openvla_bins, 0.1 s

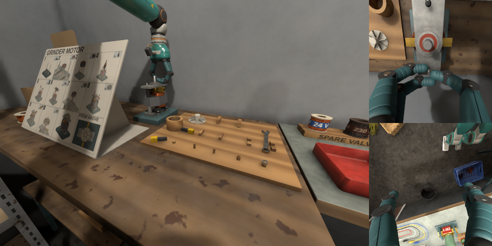R 393 80 -186, 0 92 39, -72 -27 64, 126, tips 0 -75 146, 12 74 147, -12 74 147. L -100 -175 573, 0 92 39, -89 -17 42, 0, tips 0 8 130, 12 -12 133, -12 2 126. Base. Head 44 23. Camera 197, 0 -92 -38

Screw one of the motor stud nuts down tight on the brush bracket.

128 128 128 128 128 128 255 128 128 128 128 128 128 128 128 128 129 128 128 128 149 137 0 128 128 128 128 128 128 128 128 128 128 128 128 128 128
